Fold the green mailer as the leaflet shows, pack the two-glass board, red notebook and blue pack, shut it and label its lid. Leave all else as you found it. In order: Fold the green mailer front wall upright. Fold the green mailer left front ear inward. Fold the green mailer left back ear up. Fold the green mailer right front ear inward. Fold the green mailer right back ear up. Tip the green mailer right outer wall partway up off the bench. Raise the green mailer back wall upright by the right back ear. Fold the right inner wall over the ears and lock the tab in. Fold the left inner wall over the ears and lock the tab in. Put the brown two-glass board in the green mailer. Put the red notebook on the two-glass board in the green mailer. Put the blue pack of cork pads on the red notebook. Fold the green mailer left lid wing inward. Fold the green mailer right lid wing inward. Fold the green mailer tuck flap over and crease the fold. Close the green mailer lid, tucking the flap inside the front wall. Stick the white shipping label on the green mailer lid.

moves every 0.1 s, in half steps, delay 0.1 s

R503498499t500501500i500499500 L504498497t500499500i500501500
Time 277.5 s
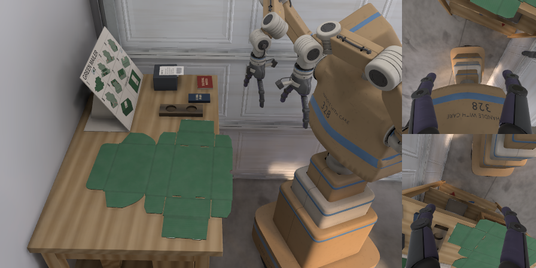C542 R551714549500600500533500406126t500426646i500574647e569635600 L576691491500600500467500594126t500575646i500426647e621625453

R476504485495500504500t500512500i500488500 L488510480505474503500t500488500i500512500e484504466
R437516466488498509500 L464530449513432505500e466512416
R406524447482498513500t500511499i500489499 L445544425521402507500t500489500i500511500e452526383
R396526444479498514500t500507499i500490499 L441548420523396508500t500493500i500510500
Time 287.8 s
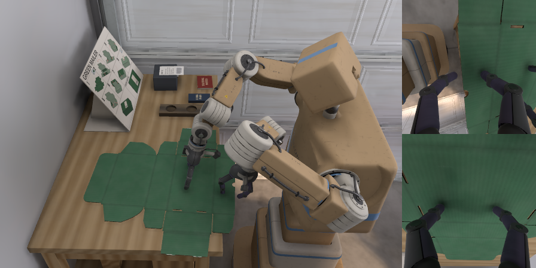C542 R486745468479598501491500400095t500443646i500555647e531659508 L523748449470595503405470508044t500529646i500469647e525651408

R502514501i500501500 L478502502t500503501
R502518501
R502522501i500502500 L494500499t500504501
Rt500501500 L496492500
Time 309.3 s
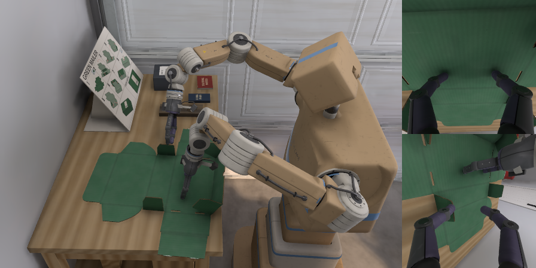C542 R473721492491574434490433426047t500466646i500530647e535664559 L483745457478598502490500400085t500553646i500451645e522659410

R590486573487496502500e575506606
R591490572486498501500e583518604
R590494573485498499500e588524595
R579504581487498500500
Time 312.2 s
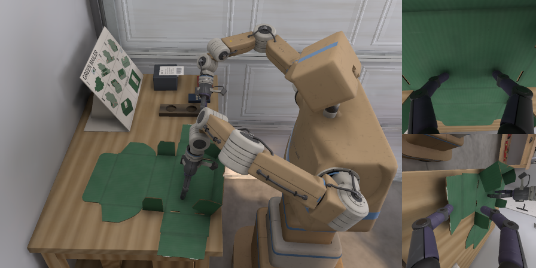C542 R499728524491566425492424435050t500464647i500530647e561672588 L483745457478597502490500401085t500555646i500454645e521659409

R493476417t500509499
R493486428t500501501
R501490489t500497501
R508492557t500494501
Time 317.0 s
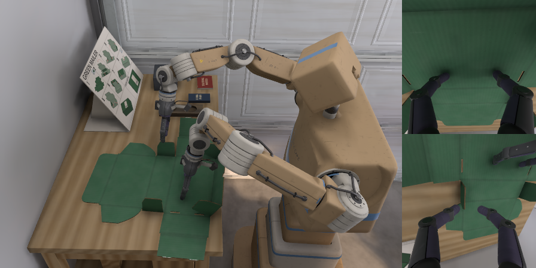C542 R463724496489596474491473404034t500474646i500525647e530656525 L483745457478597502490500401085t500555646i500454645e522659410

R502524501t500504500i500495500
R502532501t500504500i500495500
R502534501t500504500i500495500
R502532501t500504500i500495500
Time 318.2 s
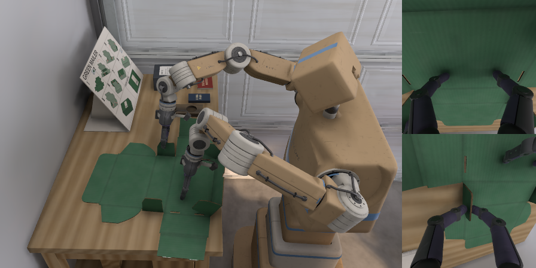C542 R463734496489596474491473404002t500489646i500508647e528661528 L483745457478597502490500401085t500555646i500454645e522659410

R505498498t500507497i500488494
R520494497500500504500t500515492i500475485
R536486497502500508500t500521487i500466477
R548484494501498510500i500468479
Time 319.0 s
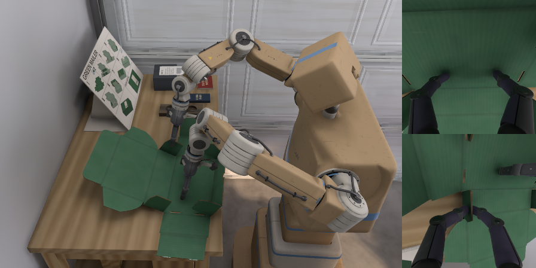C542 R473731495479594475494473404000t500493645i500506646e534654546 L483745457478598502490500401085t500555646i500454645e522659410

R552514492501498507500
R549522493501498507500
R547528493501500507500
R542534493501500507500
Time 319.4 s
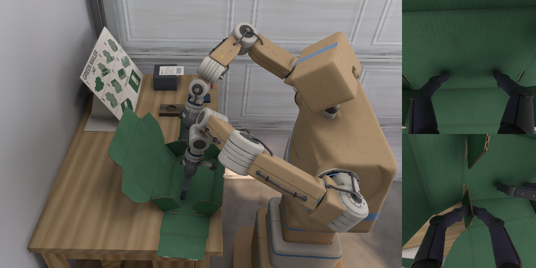C542 R482734493471593475497473404000t500493644i500506646e536655552 L483745457478597502490500401085t500555646i500454645e522659410

R535536494501500507500
R522528496
R510514499500498500500
hold
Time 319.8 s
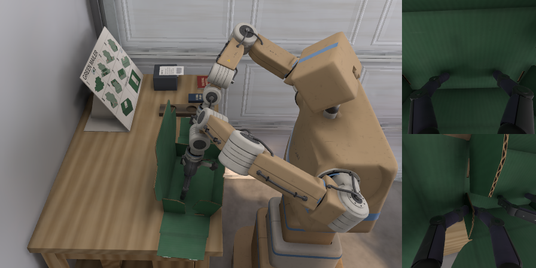C542 R488739493466591476498474404000t500493644i500506646e536657554 L483745457478597502490500401085t500555646i500454645e522659410

hold
L509482496t500490501i500502502
L515446490501502498500t500485500i500508501
L516414483504508502500t500483499i500518499
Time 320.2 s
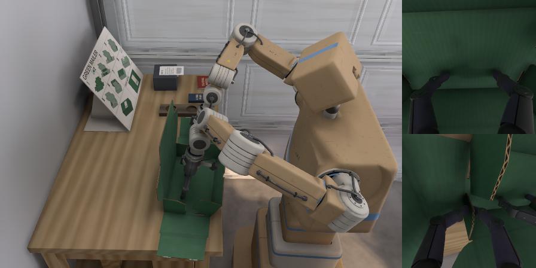C542 R488739493467591476498474404000t500494644i500506646e536657555 L484743457479598503489500401079t500549646i500453646e522657408

L519408478508516506500t500482498i500525497
R504504497 L519422465521532516500t500505500i500494500e503450384
L523434453536550526500e502470324
Rt500518490 L524452451541554529500i500484502e507498318
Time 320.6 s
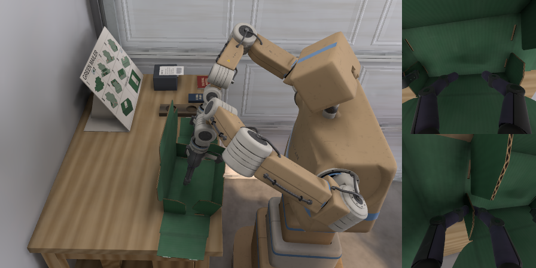C542 R488739493467591476498474404000t500494644i500506646e536657555 L487726452472595517472509404055t500538646i500467646e524646385

L515474472525534518500e506512392
hold
L503498504i500499500
hold
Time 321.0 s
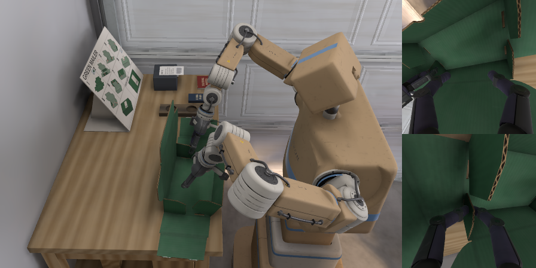C542 R488739493467591476498474404000t500494644i500506646e536657555 L489722448467587537452518414073t500546646i500455647e525647371

hold
R503498499500500500500
L503498499
hold
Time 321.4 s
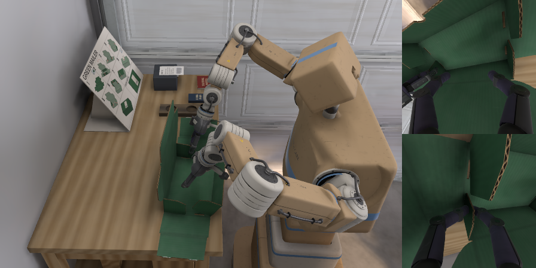C542 R488739493466591476499474404000t500493644i500506647e536656555 L489722448468587536452518414074t500546646i500455647e525647371

hold
Rt500518491i500466477
L504496497503504504500
L507486488514518512500
L513474475527534521500
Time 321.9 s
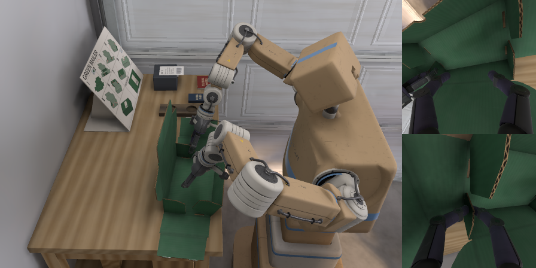C542 R488738493466591476499474404000t500493644i500506646e536656555 L489721448467586538450518415074t500546646i500455647e526648367

L519464460539552528500
L521462452546562534500
L519482449545564538500
Ri500465476 L519502449545564542500
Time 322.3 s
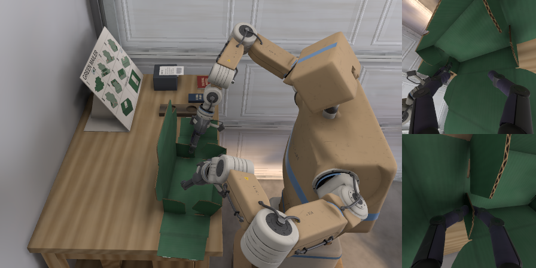C542 R488738493466591476499474404000t500493645i500506646e536656555 L493714441472565571419524446074t500546646i500455647e535666337

L518516450544562542500
L515518451542562541500e532568461
L515518451542562541500
L515516456540558540500
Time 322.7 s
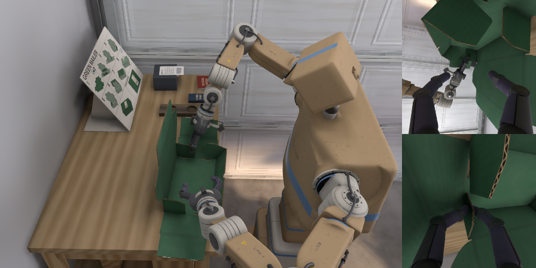C542 R488738492466591476498474403000t500493645i500506646e536657555 L496717431495535594401506492074t500546646i500455647e543681326

L511510472525538525500
L505504491510516510500
hold
L503498504
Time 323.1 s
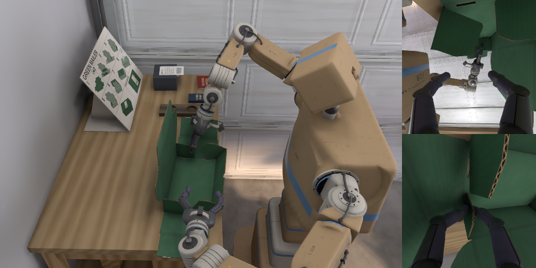C542 R488738492466591476498474403000t500493645i500506646e536657555 L498719426512520597401491514074t500546646i500455647e541685328

hold
hold
L503496504
L502494505
hold
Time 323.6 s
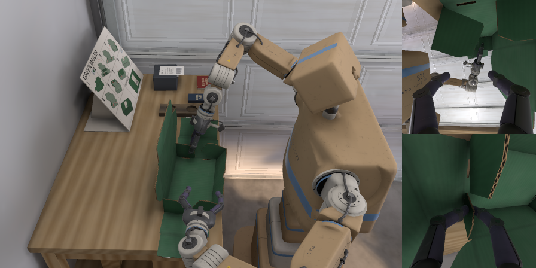C542 R488738492466591476498474403000t500493645i500506646e536657555 L498718426512520597401491514074t500546646i500455647e541685328

hold
hold
L503536504
L500566504498500499500
L480556507
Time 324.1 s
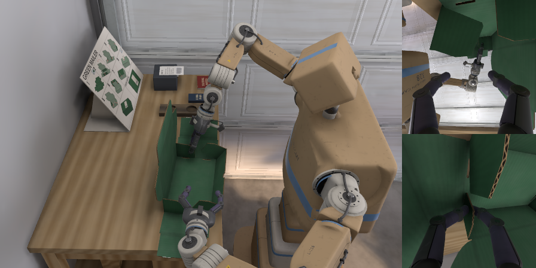C542 R488738493466591476498474403000t500493645i500506646e536657555 L498723427512520597401491514074t500546646i500455647e540688329

L459522510
L445506509
L445506509
L461510509499498497500
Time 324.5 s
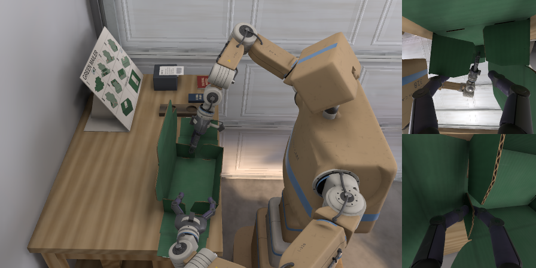C542 R488738493466591476498474403000t500493645i500506646e536657555 L489728428513521597401492515075t500546646i500454647e533690335

L477510508499496493500
L490510510499496490500i500501500
L496510512497496489500
L501508510
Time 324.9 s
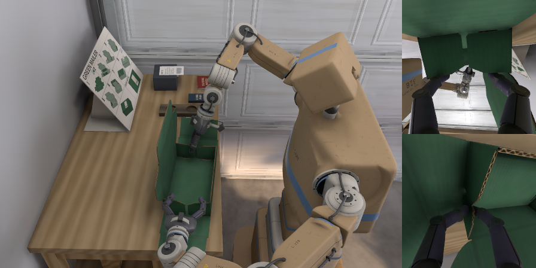C542 R488738492466591476498474403000t500493645i500506646e536657555 L484730430512520597401498513075t500546646i500454647e530692339

Rt500517491i500465475 Li500502500
hold
Li500502500
R502500501t500513494i500472483 Li500502500
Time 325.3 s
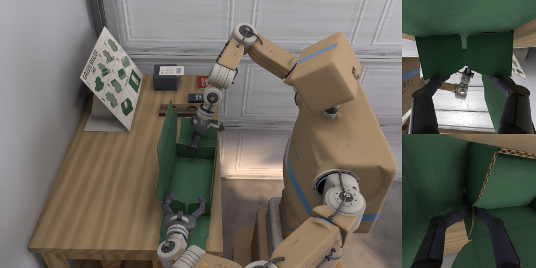C542 R488739493466591476498474403000t500493645i500506646e536657555 L484731430512521597401499513074t500545646i500454646e530692339

R502498501t500505498i500490495
Rt500499500i500501500 Li500502500
R502496501t500497500i500503500
R502488501t500495500i500504500 Lt500501501
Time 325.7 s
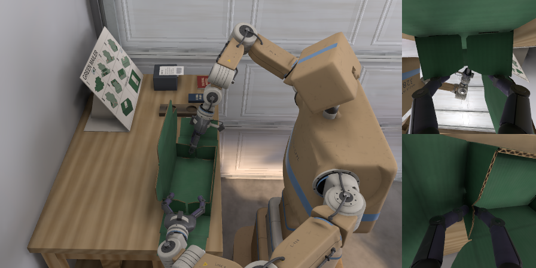C542 R488738493467591476498474403001t500491645i500509647e536657555 L484731430512521597401499513074t500545646i500455646e530692339

R501454503496500495500t500481501i500518499 Li500503501
R501420510492500489500t500476501i500524499
R506400523488498484500t500483501i500519500
R511394538483496482500t500493500i500510500 Lt500499500i500503500
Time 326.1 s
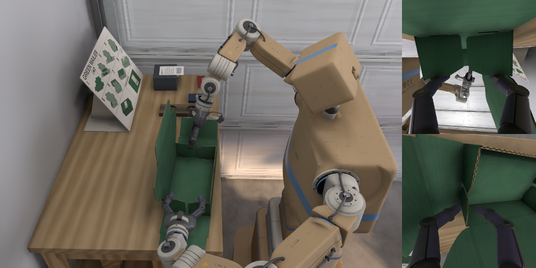C542 R488725494472592471497469405043t500469646i500528646e541651558 L484730430512521597401498512076t500547647i500455647e530692339

R520400561475496480500e549480553
R524418583468496478500e554494565
R526450607465494481500 Lt500498500
R525488622463496485500
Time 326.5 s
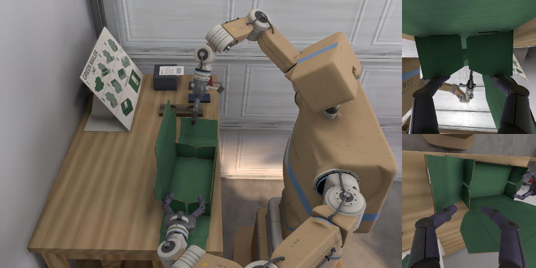C542 R493708510486587452495451413046t500468646i500531647e552650572 L484730430512521597401498512075t500546647i500455647e530692339

R522522623465498488500 L502506501
R518544614472498492500
R514566596481498497500 Lt500498499
R510576574489500499500
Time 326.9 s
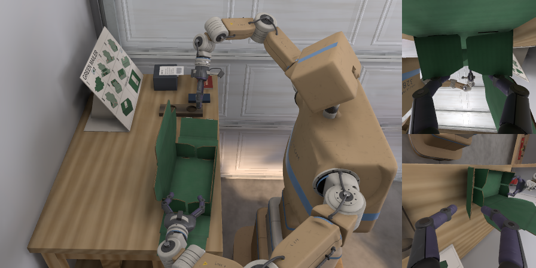C542 R496716533492575435492434425046t500468646i500531647e560662584 L484731431512521597401498512074t500546646i500454647e530692339

R507554542
Li500504500
R503500499
hold
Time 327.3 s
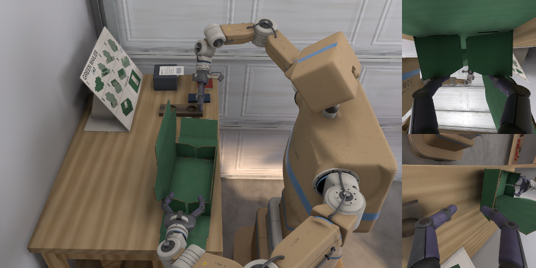C542 R497724539492574433492433426046t500468646i500531647e561666586 L484731431512521597401498513074t500545645i500455647e530692339

hold
R501536498500500500500 Lt500500501
R502570492
R501566473
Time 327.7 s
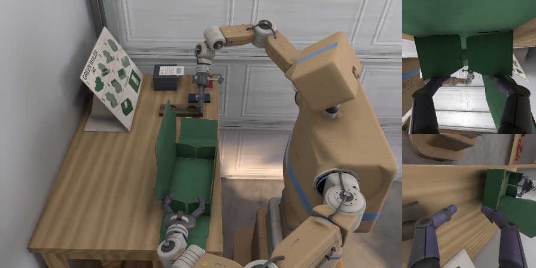C542 R497731538492574433492433426046t500468646i500531647e560669587 L484731431512521597401498513074t500546646i500455647e530692339

R498534453e487516495
R495488438e485496490
R495454434e485480485
R495440429503502499500
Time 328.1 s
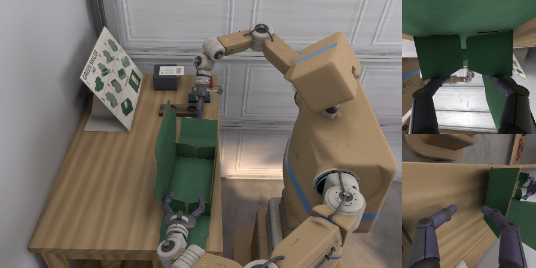C542 R496732527492574434492433426046t500468646i500531647e558669586 L484731431512521597401498513074t500546646i500455647e530692339

R493446424504500500500
R490460417507500499500
R487468414509500500500
R487478411512500499500
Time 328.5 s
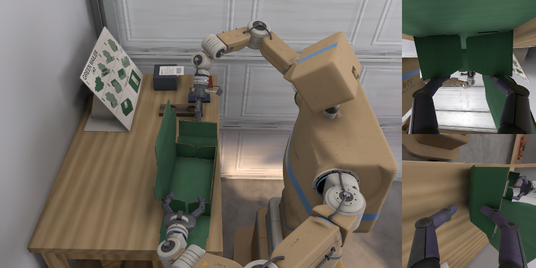C542 R493723511492578438491437423046t500468646i500531647e551664579 L484731431512521597401498513074t500546646i500455647e530692339

R487488409514500499500
R487504411527502505500
R485518415542502511500e444450393
R490532433555504516500
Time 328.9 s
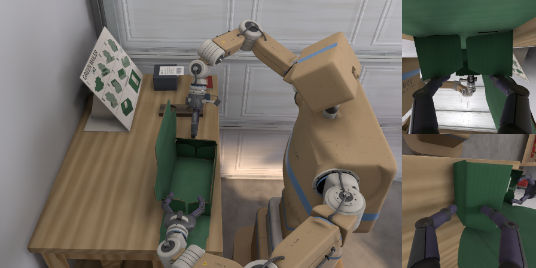C542 R490724493490588453492453412045t500468646i500530646e540657562 L484731431512521597401498513074t500546646i500455647e530692339

R496538457562508520500 Lt500499499
R499542477566512522500 Li500503500
R499538488561512521500
R500524496540508515500i500501501 Lt500499500
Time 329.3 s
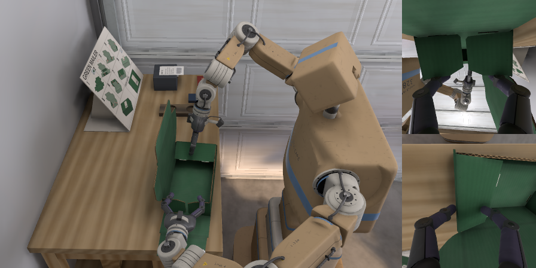C542 R489732487475597496490493401048t500467646i500531646e534648535 L484731430512521597401498513073t500546645i500455646e530692339

R502510501517504507500i500499501
Rt500506499i500494499
Rt500507499i500491498 Lt500499501i500502500
Ri500490498
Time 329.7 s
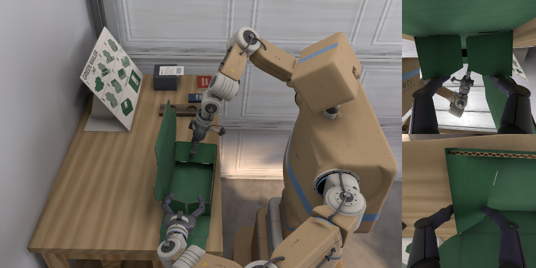C542 R489733487472596503488500401046t500468646i500530646e534648529 L484731430512521597401499512074t500545646i500455646e530692339

Rt500507499
Rt500506499i500495499
R502498501t500504499i500499500
Rt500503499i500501500
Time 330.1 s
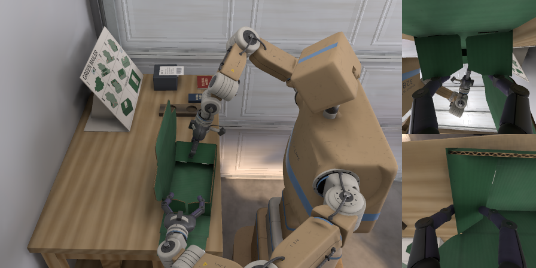C542 R489733487472596503488500401041t500469646i500526646e534648529 L484731430512521597401498512074t500545646i500455646e530692339

R502504501500500504500t500509498i500493498
R501512503500500513500t500512497i500489497
R500516504500498521500t500513497i500487497
R500518504502498522500t500514497i500488497
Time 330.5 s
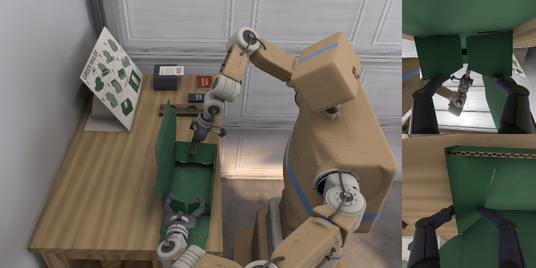C542 R488735488464593504488500401033t500472645i500521644e534649531 L484730430512521597401498512074t500546646i500455646e530692339

R501518503502500522500t500514497i500489497e498504495
R503518504501500523500t500515497i500490498e499504490 Li500502501
R502516505503500524500t500516496i500490498
R500514504503500524500t500516496i500491498
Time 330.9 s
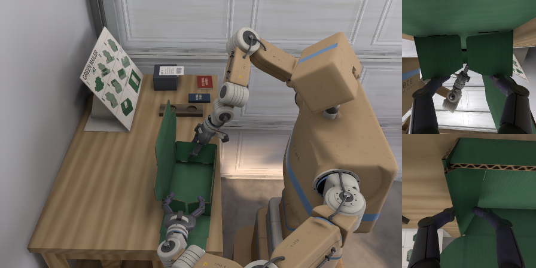C542 R488738490450586506488500401018t500478644i500513643e534649529 L484731431512521597401499512074t500545646i500455647e530692339

R500514504502500522500t500516495i500489497
R500512504499498518500t500516495i500487496
R500510504500498516500i500486495 Li500502500
R499508506501500514500t500515495i500484494
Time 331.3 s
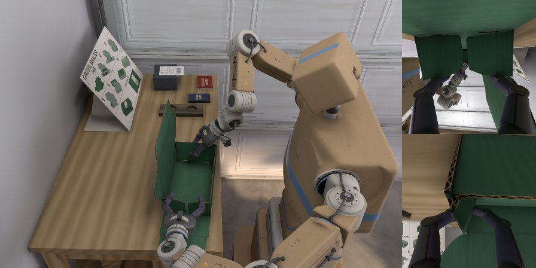C542 R488739490438578507489500401015t500482644i500513643e533649526 L484731430512521597401499512074t500545646i500455647e530692339

R499506506501500512500t500515494i500483493
R499504506500500509500 Li500502499
R501502507501500507500 Lt500500499
R501500507501502507500
